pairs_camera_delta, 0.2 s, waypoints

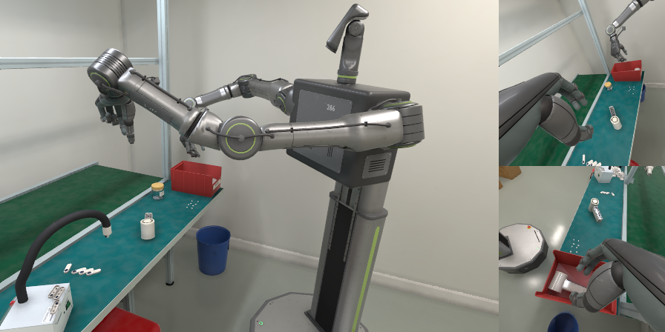R -264 -79 1650, 35 82 45, -39 57 -73, 46, tips 18 24 148, 28 87 150, 7 88 149, -12 48 79, -25 46 71. L -354 -96 914, -2 83 55, 45 50 -74, 42, tips 18 -26 147, 28 -86 149, 8 -86 149, -12 -48 78, -25 -47 71. Camera 731, 7 -94 -35

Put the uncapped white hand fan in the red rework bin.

done
